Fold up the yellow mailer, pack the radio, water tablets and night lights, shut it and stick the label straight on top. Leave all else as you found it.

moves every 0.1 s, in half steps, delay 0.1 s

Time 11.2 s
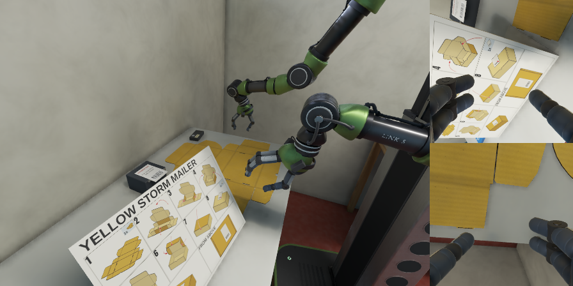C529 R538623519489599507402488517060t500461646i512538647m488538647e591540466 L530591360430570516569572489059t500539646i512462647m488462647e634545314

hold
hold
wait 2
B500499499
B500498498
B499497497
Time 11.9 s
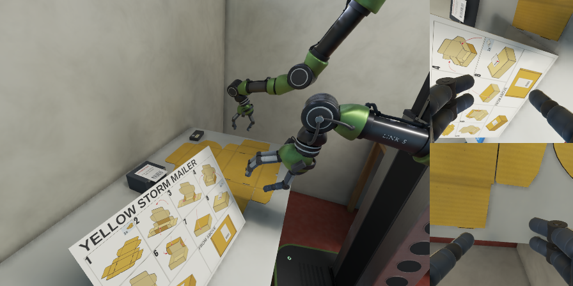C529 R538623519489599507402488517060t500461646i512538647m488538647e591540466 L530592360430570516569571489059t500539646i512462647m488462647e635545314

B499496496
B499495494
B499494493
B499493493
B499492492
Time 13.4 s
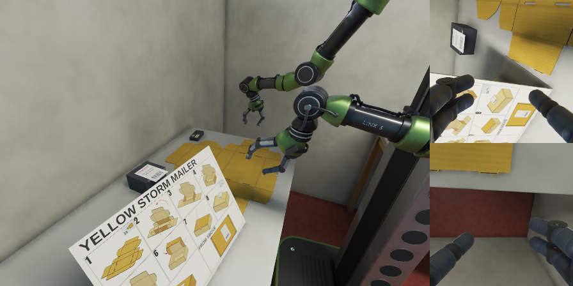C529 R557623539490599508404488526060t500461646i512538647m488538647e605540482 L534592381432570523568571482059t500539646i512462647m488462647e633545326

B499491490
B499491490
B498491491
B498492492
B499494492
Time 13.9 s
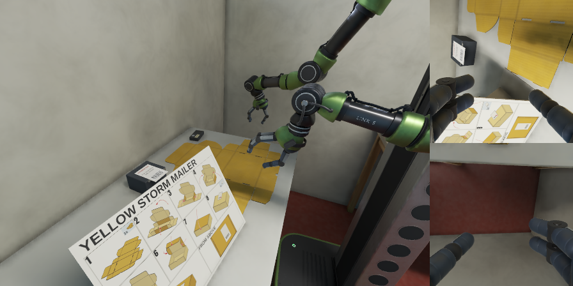C529 R565623547490599509405488530060t500461646i512538647m488538647e611540488 L536592390433570525567571480059t500539646i512462647m488462647e633545331

B500495493
B499495495
B499496496
R501498499 B500497497
hold
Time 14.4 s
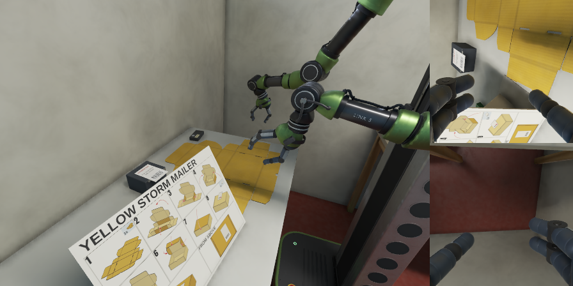C529 R570623551491599509406488532060t500461646i512538647m488538647e615540491 L538592395434570527566571478059t500539646i512462647m488462647e633545334

hold
hold
hold
hold
hold
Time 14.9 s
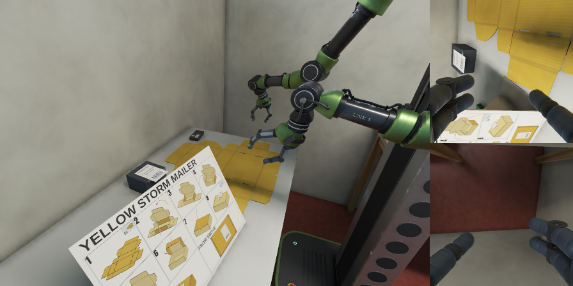C529 R571623552491599509406488532060t500461646i512538647m488538647e615540491 L538592396434570527566571478059t500539646i512462647m488462647e633545334

hold
hold
hold
hold
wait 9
R467502471503502511500 L468522511496502499500
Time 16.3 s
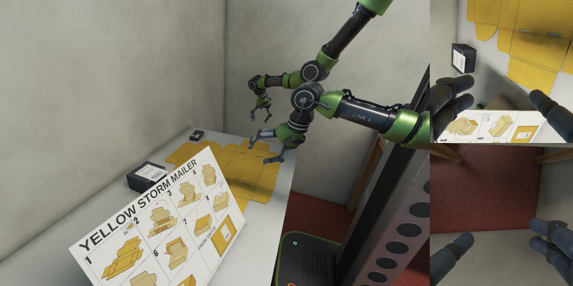C529 R571623552491599509406488532060t500461646i512538647m488538647e615540491 L538592396434570527566571478059t500539646i512462647m488462647e633545334

R435506443506504523500 L431546523491502497500
R408510420509504531500 L402564533487504496500
R398512413509504534500 L392572535486504495500
R395512410511506535500 L390572536486504495500
R396512412509506537500 L393572536486502495500
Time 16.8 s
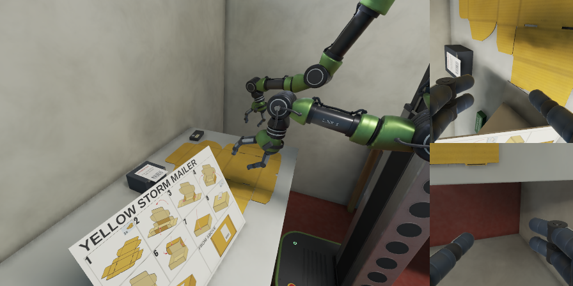C529 R556625540475596514410472534060t500461646i512538647m488538647e616543484 L522602401436573523567568472059t500539646i512462647m488462647e621550344

R398510410509506537500 L393570536486504495500
R398510410509504537500 L393570536486504495500
R396512409509504537500 L392572538487504496500
R401512416509504534500 L392572538487504496500
R429508438506504525500 L392572538486504495500
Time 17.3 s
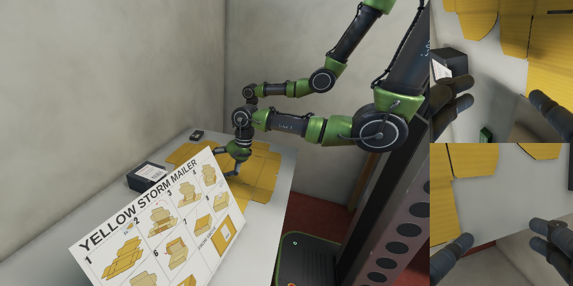C529 R534627522454586522421449534060t500461646i512538647m488538647e618546475 L500618408439577518569563464059t500539646i512462647m488462647e598551359

L399566536486504495500
L428546525
R498498496
R501498499 L490508504
L500500500
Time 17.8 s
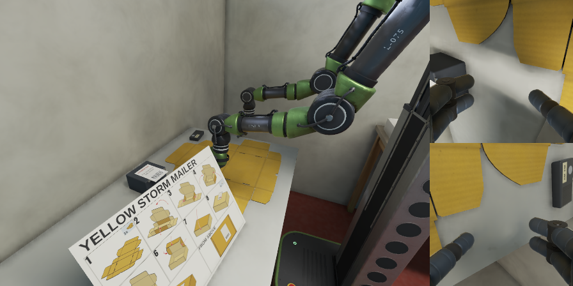C529 R527628516447581524426442534060t500461646i512538647m488538647e618547472 L484628414441580513570558458059t500539646i512462647m488462647e576546372

hold
hold
hold
hold
R499500501
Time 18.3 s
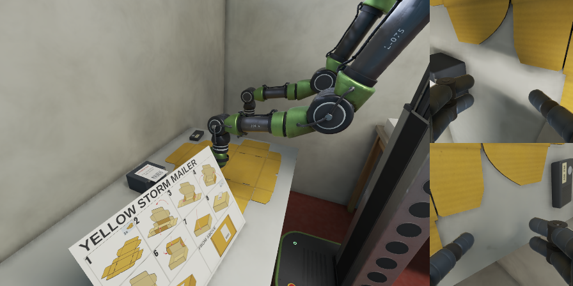C529 R527628516447581524426441534060t500461646i512538647m488538647e617547472 L484628414441580513570558458059t500539646i512462647m488462647e575545372

hold
L503498500
hold
hold
R501520496501500501500 L503522500
R501542493 L504544501500498500500
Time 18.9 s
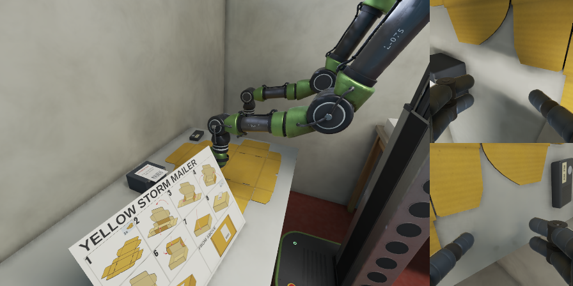C529 R526629517447581524426441534060t500461646i512538647m488538647e617546472 L484628414441580513570558458059t500539646i512462647m488462647e575545372

R504550490 L507552501
R503544491 L507544501
R504532493500498500500 L506534500
R501524496 L503524500
hold
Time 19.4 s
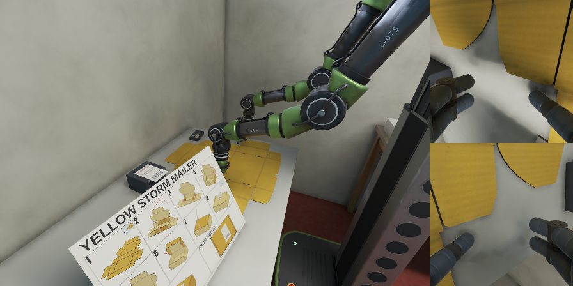C529 R526637515446581524427441533060t500461646i512538647m488538647e615545473 L484637415441580513570558459059t500539646i512462647m488462647e572544375

R501508499 L504510499
Rt500497500
L500506500t500505501
Rt500495501 Lt500506501
Rt500494501 Lt500507501
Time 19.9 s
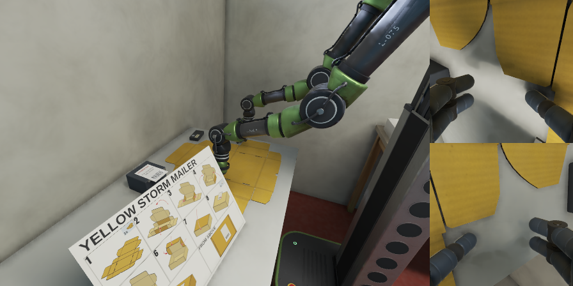C529 R527638515446581524426441533057t500464645i512538647m488538647e613545473 L485638415442580512570558458055t500535645i512462647m488462647e570543376

R501504496 L501504501t500508501
R501502490t500493501 L503504503
R501502484t500493501 L507502504t500509501
R502502480t500492501 L513504507t500509501
R515504478 L524504504t500510501
R535504478t500492501 L540504499
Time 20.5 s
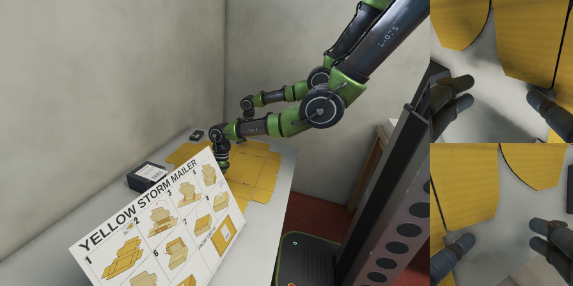C529 R526638514446581524426441533058t500463645i512538647m488538647e614545473 L485638415441580512570558458057t500536645i512462647m488462647e571543376

R558504478 L562504490t500510501
R582504476t500491501 L580506483500500500500
R599504475 L596506478t500511500
R606506474t500490500 L601506475
R608506474 L604506475t500512500
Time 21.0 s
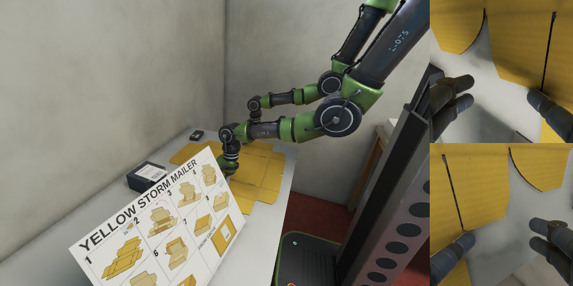C529 R537637510446581524427441533059t500463646i512538647m488538647e626549467 L496638414441580512570558458057t500537646i512462647m488462647e582548370

R608506474t500490500 L603506477
R608506474t500490500 L603508477
R608506474 L603508477
R608506474t500490500 L604508475t500511500
R608506474t500489500 L604508475t500512500
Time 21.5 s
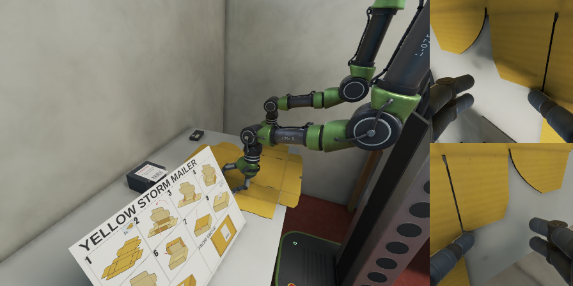C529 R557637506446581524427441533059t500462645i512538647m488538647e645552458 L515638410441580512570558458058t500538645i512462647m488462647e598551360

R601506475 L596506475
R584506478 L580506480
R563506483t500489500 L560506483t500513501
R539506488 L539508488
R523498494t500489500 L520498491
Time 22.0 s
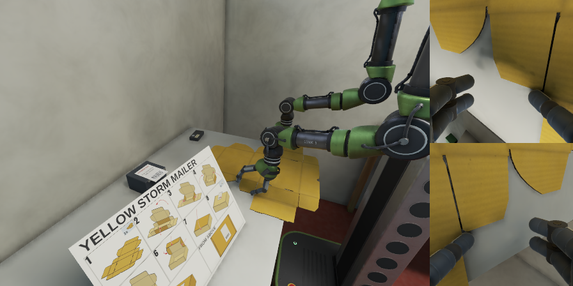C529 R575637502446580524427441533060t500462645i512538647m488538647e658550449 L532638407441580512570558458059t500538645i512462647m488462647e609551350

R508482500 L507482493
R504460501 L501460496
R501436496 L504438501
R503436491t500503500 L507436504t500497500
R503456491t500508500 L509456503t500491500
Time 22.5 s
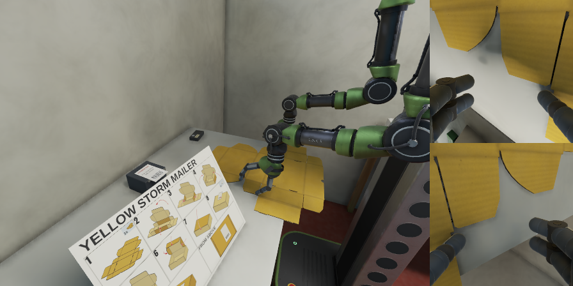C529 R577632501446581524426441533070t500451645i512538647m488538647e661550446 L534633406441580512570558458070t500550646i512462647m488462647e612551347

R503478494t500509500 Lt500490500
Lt500493499
hold
hold
hold
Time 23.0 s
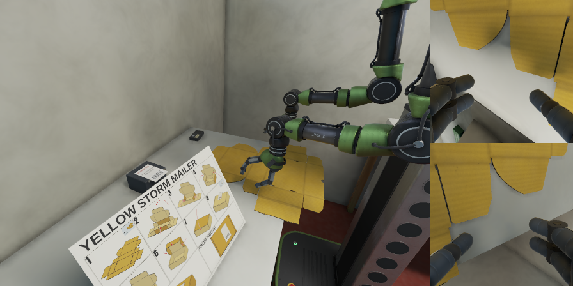C529 R577627500446581524426441533061t500460645i512538647m488538647e663549445 L535627407441580512570558458060t500539646i512462647m488462647e613551346

R501500499
hold
hold
hold
hold
hold
hold
R501498499
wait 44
E493499
E472495
E440490
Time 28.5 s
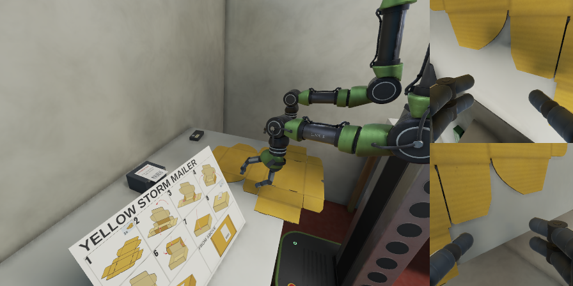C529 R577627500446581524426441533061t500460645i512538647m488538647e663549445 L535627407441580512570558458059t500539645i512462647m488462647e612551346

E406484
E379479
E362476
E358475
E367477
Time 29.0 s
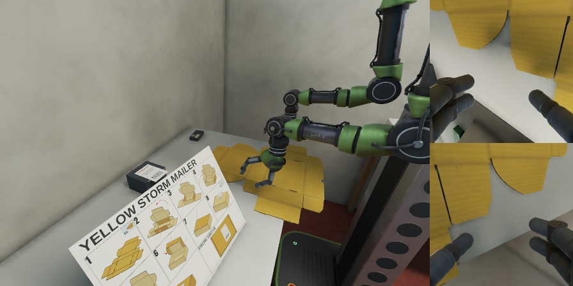C529 R577627500446581524426441533061t500460645i512538647m488538647e663549445 L535627407441580512570558458059t500539645i512462647m488462647e612551346

E389481
E421487
hold
hold
hold
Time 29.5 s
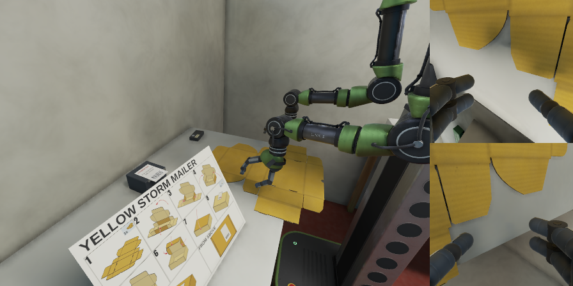C529 R577627500446581524426441533061t500460645i512538647m488538647e663549445 L535627407441580512570558458059t500539645i512462647m488462647e612551346

hold
hold
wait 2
E504500
E523503
E553509
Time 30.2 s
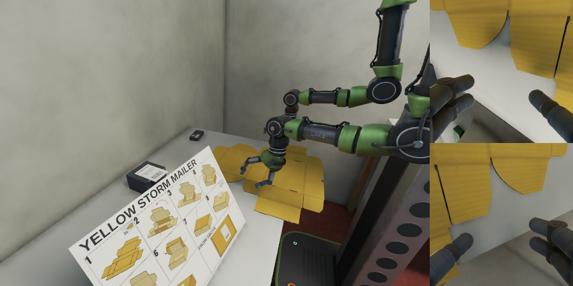C529 R577627500446581524426441533061t500460645i512538647m488538647e663549445 L535627407441580512570558458059t500539645i512462647m488462647e612551346

E587515
E616520
E635523
E642525
E636524
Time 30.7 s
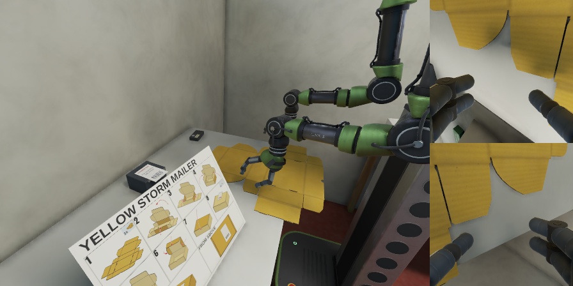C529 R577627500446581524426441533061t500460645i512538647m488538647e663549445 L535627407441580512570558458059t500539645i512462647m488462647e612551346

E617520
E586515
E550509
hold
hold
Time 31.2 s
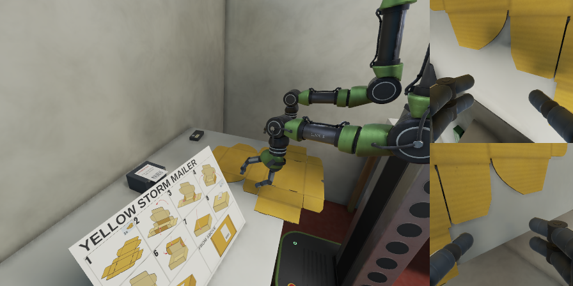C529 R577627500446581524426441533061t500460645i512538647m488538647e663549445 L535627407441580512570558458059t500539645i512462647m488462647e612551346

hold
hold
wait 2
R502500527496512490500
R503500555490522482500
R502500579484532473500
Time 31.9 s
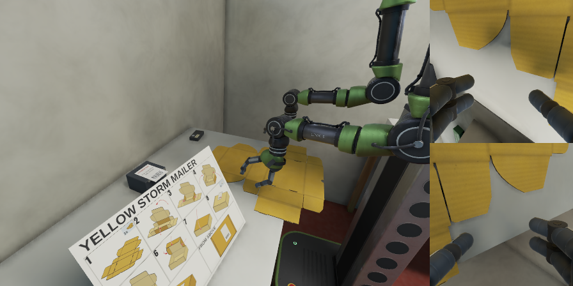C529 R578627502449582525426443536061t500460645i512538647m488538647e662549446 L535627407441580512570558458059t500539645i512462647m488462647e612551346

R502502588481536471500
R502502590478536471500
R503502589477536472500
R503502589477536475500
R503502589477536475500
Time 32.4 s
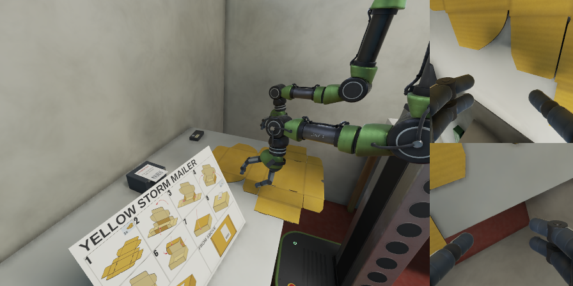C529 R578628520471593522429464560061t500460645i512538647m488538647e645552458 L535627407441580512570558458059t500539645i512462647m488462647e612551346

R503502592475538476500
R505502596475538479500
R506502597474540481500
R511500593473538482500
R517500583470534482500
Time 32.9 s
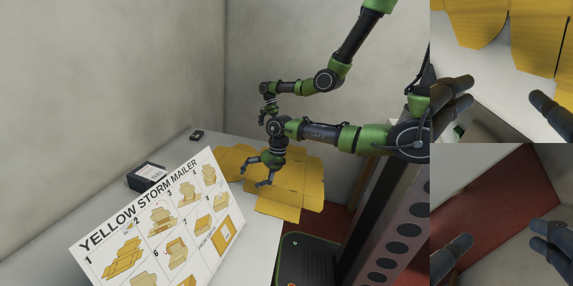C529 R579630539490599510444486582061t500460645i512538647m488538647e627547480 L535627407441580512570558458059t500539645i512462647m488462647e613551346

R526500569469532484500
R543498547467532485500
R563498524467532485500
R578496500467534488500
R580496483469534489500
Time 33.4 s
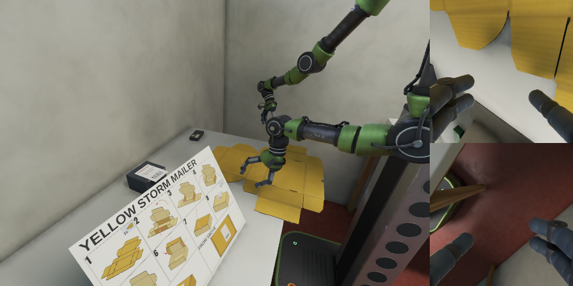C529 R587630550502599488465512593061t500460645i512538647m488538647e616532507 L535627407441580512570558458059t500539645i512462647m488462647e613551346

R562496479476526493500
hold
hold
hold
hold
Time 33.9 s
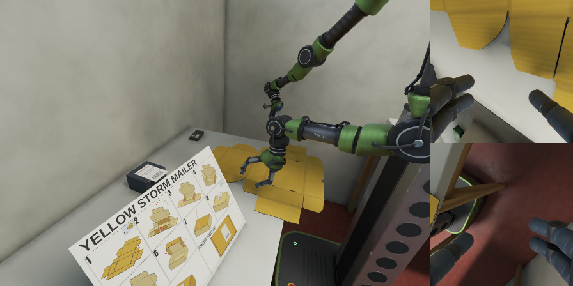C529 R596630548503597475478525594061t500460645i512538647m488538647e619526516 L535627407441580512570558458059t500539645i512462647m488462647e613551346

hold
hold
B500501499
B500509491
B500523476
B500536462
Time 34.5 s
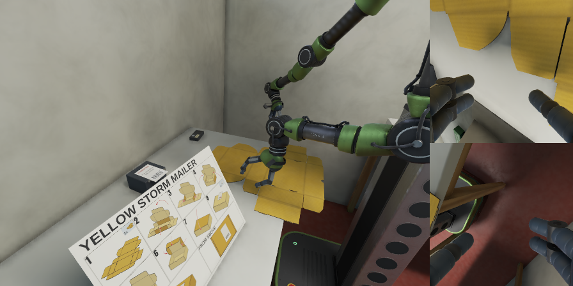C529 R597630547502597475479525595061t500460645i512538647m488538647e619526515 L535627407441580513570558457059t500539645i512462647m488462647e612551345

B500540458
B499534465
B499520481
hold
B499498499
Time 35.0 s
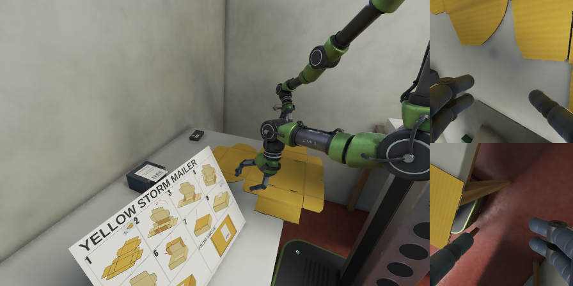C529 R608629533500597476491524597061t500460645i512538647m488538647e627526502 L529627402444580521564558450059t500539645i512462647m488462647e599551334

R508508513 B498497497
B496498495
B495499495
B493500494
B492501493
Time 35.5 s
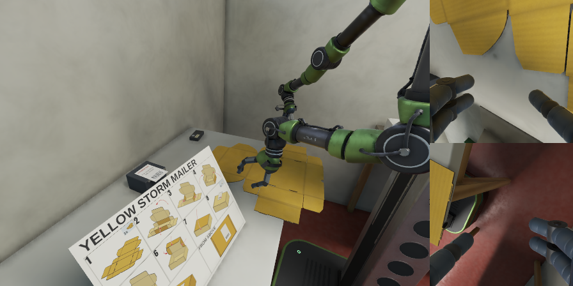C529 R613631537499597474492525596061t500460645i512538647m488538647e630527501 L532627406444580520563558448059t500539645i512462647m488462647e600551334

B492500491
B492499490
B491498489
B490499489
B490499489
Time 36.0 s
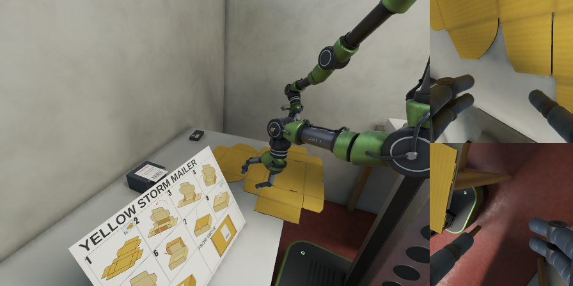C529 R621630535498597475495525597061t500460645i512538647m488538647e638526500 L536627407444580523562558446059t500539645i512462647m488462647e602551333

B489499489
B489499489
B490499488
B490499488
B490499489
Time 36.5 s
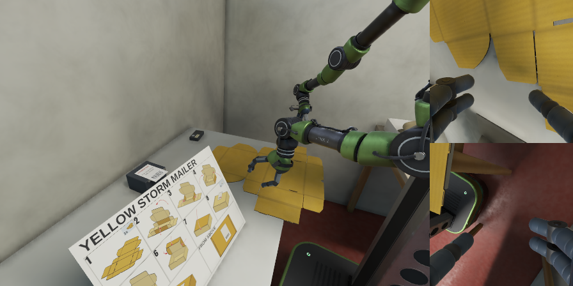C529 R633630532497597475500525597061t500460645i512538647m488538647e649527497 L543627408445580525559558444059t500539645i512462647m488462647e605551332

B491499491
B492499491
B493499492
B493499493
B494499494
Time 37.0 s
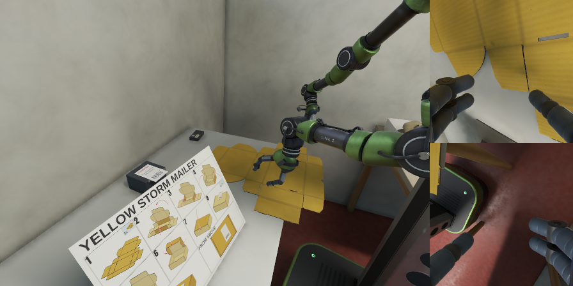C529 R643630531496597475503525597061t500460645i512538647m488538647e657527495 L548627410446580527557558442059t500539645i512462647m488462647e608551332

B496500495
B497500496
hold
hold
hold
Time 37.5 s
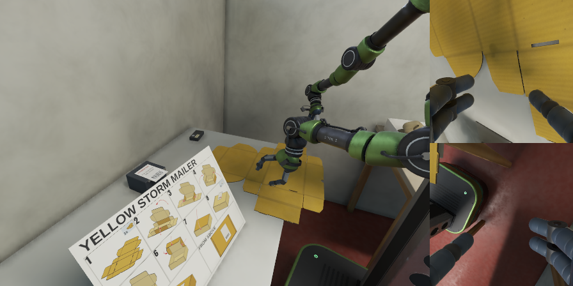C529 R648630530496597475505525597061t500460645i512538647m488538647e661527493 L551627411447580528556558441059t500539645i512462647m488462647e609551331

hold
hold
hold
hold
hold
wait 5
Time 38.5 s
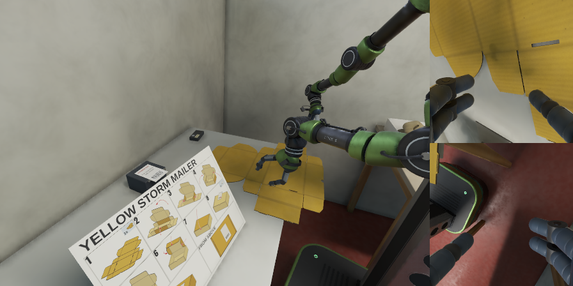C529 R648630530496597475505525597061t500460645i512538647m488538647e661527493 L551627411447580528556558441059t500539645i512462647m488462647e609551331

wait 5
R473502490503486506500 L494500494503516499500
R447504485507472513500 L486498492504532497500
R425508476508460518500 L481498490506542497500
R419508468508456518500 L476498490506546497500
R419508461510454519500 L476500490505548496500
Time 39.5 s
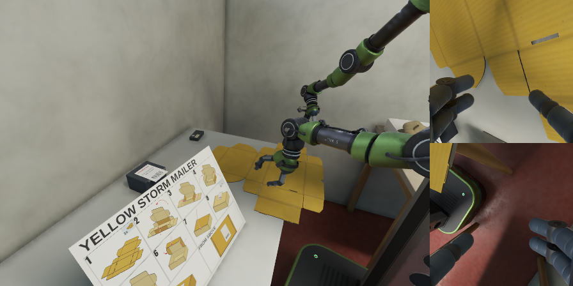C529 R639631528493597477488522597061t500460645i512538647m488538647e658529490 L549627410453580538547559434059t500539645i512462647m488462647e611551330

R421508458510454519500 L477498492505550496500
R424506455510454519500 L477498492505550496500
R428506453508454518500 L477498492505550496500
R432506448508454518500 L477498492505548496500
R437506444508454518500 L477498492503548495500
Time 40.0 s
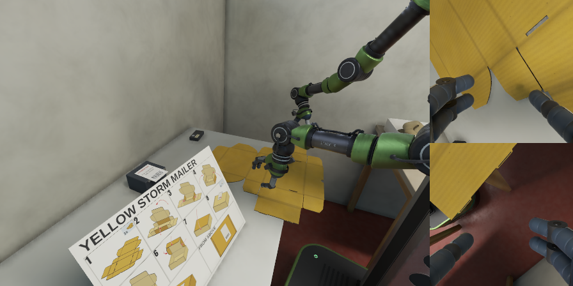C529 R623633519487597480456512589061t500460645i512538647m488538647e651536478 L544627410473580554523560423059t500539645i512462647m488462647e613551332

R443506438508454518500 L477500492503548495500
R447504433508454520500 L475498491504550493500
R452504432508454520500 L475498491502550492500
R455502431508454520500 L477498492501550494500
R460502431508454520500 L476498494501550494500
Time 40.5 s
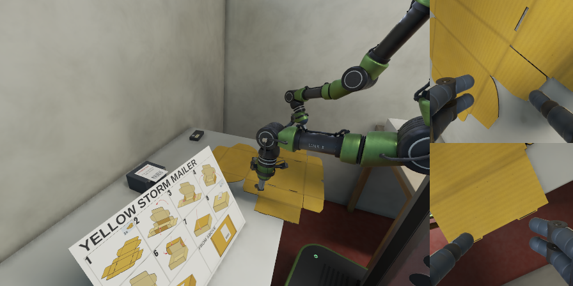C529 R612634507481596481429500570061t500460645i512538647m488538647e650543465 L540627409497579561499561421059t500539645i512462647m488462647e610551337

R464500431508454520500 L478498495501546494500
R469498431508456520500 L484498496500534496500
R470496432508456520500
R470496432508454520500
R472496433510454519500
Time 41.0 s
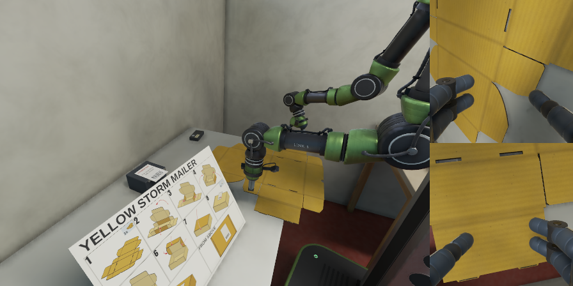C529 R604634493474594479411486544061t500460645i512538647m488538647e654548451 L536627408515579560481562424059t500539645i512462647m488462647e603552343

R474494434510454519500
R476494435512456520500 L501500498
R477492438512456520500
R477492436513456518500
R480490435511454517500
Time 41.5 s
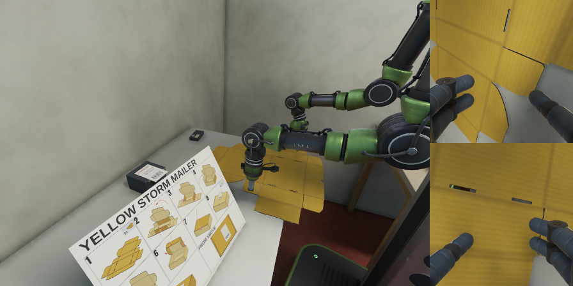C529 R599633480469592477405471512061t500460645i512538647m488538647e659550440 L536627408515579560481562424059t500539645i512462647m488462647e603552343

R484490432511454517500
R487488427508454518500
R490486425508454518500
R491484423508454518500
R493484424509454521500
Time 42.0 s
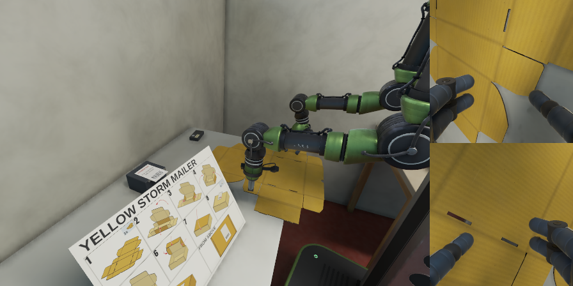C529 R595631466466590473411460479061t500460645i512538647m488538647e667552432 L536627408515579560481562424059t500539645i512462647m488462647e602552343

R496484426509454521500
R502484428508456523500
R508482430507456524500
R511484433506460523500
R510488451504470518500
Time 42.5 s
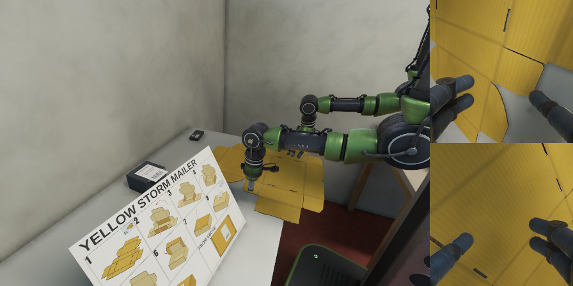C529 R595628451463587467429451450061t500460645i512538647m488538647e678551426 L536627408515579560481562424059t500539645i512462647m488462647e602552343

R508492472
hold
hold
R501500498
hold
